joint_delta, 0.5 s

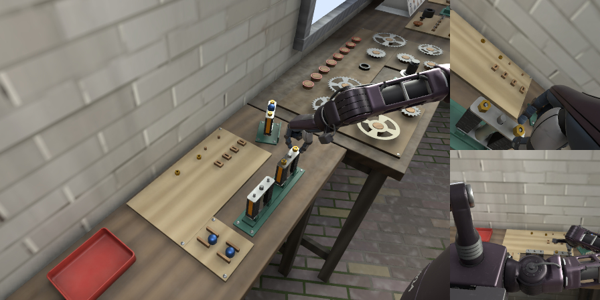R joints 108 82 -123 127 49 -56 65, 436 -300 972, 1 0 -100, 100 -8 1, 9, tips 10 25 104, 16 54 105, 6 38 58, -9 35 52, -18 34 47. Torso joints 694. Base. Camera 223 276 1536, 44 -56 -70, -79 -62 1

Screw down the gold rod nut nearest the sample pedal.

R500500500500500500500491t501515499i502485498m500500499r500500500l500500500 B500500500
